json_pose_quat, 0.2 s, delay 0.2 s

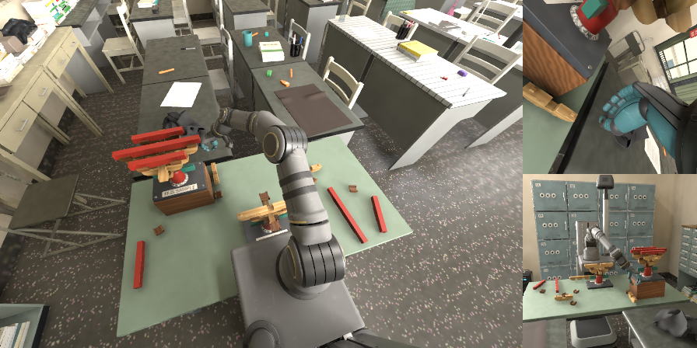R 629 183 140, 21 -2 -98, 23 97 3, 11, tips 14 31 102, 18 52 103, 4 57 104. Base. Head -17 55. Camera 10 138 766, 55 -17 -82, -30 -96 0
{"arm": {"position": [0.629, 0.183, 0.140], "rotation": [0.106, 0.117, 0.987, 0.002], "gripper": 0.011, "thumb": [0.014, 0.031, 0.102], "index": [0.018, 0.052, 0.103], "middle": [0.004, 0.057, 0.104]}, "base": [0.000, 0.000, 0.000], "head": [-0.299, 0.958]}

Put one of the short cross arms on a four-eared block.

{"arm": {"position": [0.624, 0.194, 0.068], "rotation": [0.134, 0.010, 0.991, 0.001], "gripper": 0.027, "thumb": [0.013, 0.020, 0.105], "index": [0.018, 0.059, 0.105], "middle": [0.004, 0.060, 0.106]}}
